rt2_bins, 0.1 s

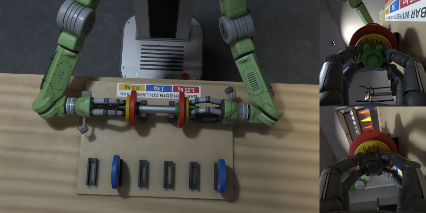R 485 -121 88, -1 100 0, -17 0 -99, 29, tips 18 -23 145, 18 21 144, -18 24 145, -18 -21 145. L 482 119 88, 1 -100 0, 17 0 -99, 29, tips 18 22 145, 18 -23 145, -18 -22 145, -18 23 145. Base. Camera 768 19 1327, -23 -1 -97, -4 100 0

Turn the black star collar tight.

0 128 128 128 127 143 128 196 128 128 128 128 129 127 128 129 127 128 127 127 128 129 128 127 115 128 195 128 128 128 128 127 127 128 127 127 128 129 127 128 128 128
